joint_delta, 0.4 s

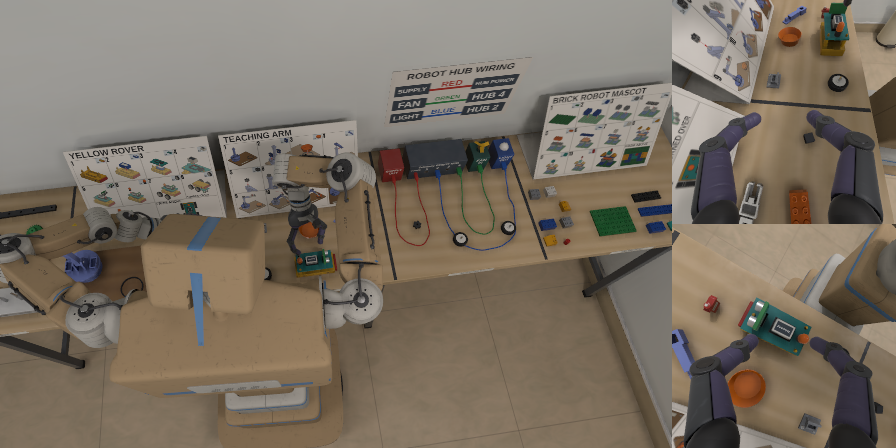R joints 103 6 -124 85 -71 41 43, 301 -169 118, -47 -9 -88, -46 87 16, 61, tips 0 -39 146, 0 39 146. L joints 81 58 -106 117 -25 4 154, 363 141 126, 16 -73 -66, -98 -20 -1, 54, tips 0 35 146, 0 -35 147. Torso joints 528. Base. Camera -248 -202 1437, 42 -4 -91, -7 -100 1

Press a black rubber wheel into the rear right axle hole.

R453438395316477651550501t500500500i500500500 L497499499498502500497499t500500500i500500500 T502
